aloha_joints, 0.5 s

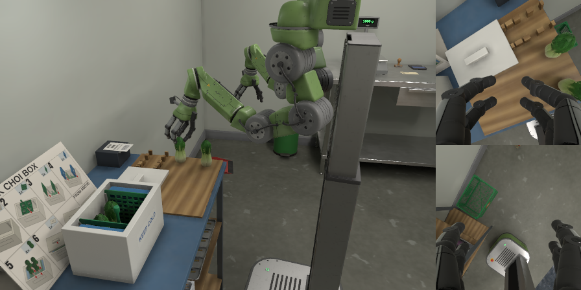R joints 46 -32 89 58 131 133 -135, 361 -486 187, 10 -11 -99, -77 -64 -1, 126, tips 18 -74 147, 18 74 147, -18 74 147, -18 -74 147. L joints -20 -28 80 66 34 -126 129, 506 89 204, 34 7 -94, -35 -92 -19, 38, tips 19 27 146, 18 -27 147, -18 -26 146, -18 27 146. Torso joints 813. Base. Camera -26 1198 759, 28 -86 -44, -95 -31 -1
[-0.353, -0.488, 1.399, 1.156, 0.586, -2.192, 2.243, 0.30, 0.019, 0.027, 0.146, 0.018, -0.027, 0.147, -0.018, -0.026, 0.146, -0.018, 0.027, 0.146, 0.800, -0.563, 1.550, 1.004, 2.281, 2.328, -2.350, 1.00, 0.018, -0.074, 0.147, 0.018, 0.074, 0.147, -0.018, 0.074, 0.147, -0.018, -0.074, 0.147, 0.813, 0.000, 0.000, 0.000]

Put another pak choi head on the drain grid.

[-0.737, -0.264, 1.411, 0.768, 0.531, -2.390, 2.560, 0.30, 0.019, 0.026, 0.146, 0.018, -0.027, 0.146, -0.018, -0.026, 0.146, -0.018, 0.027, 0.146, 0.800, -0.562, 1.549, 1.003, 2.283, 2.328, -2.351, 1.00, 0.018, -0.074, 0.147, 0.018, 0.074, 0.147, -0.018, 0.074, 0.147, -0.018, -0.074, 0.147, 0.813, 0.000, 0.000, 0.000]
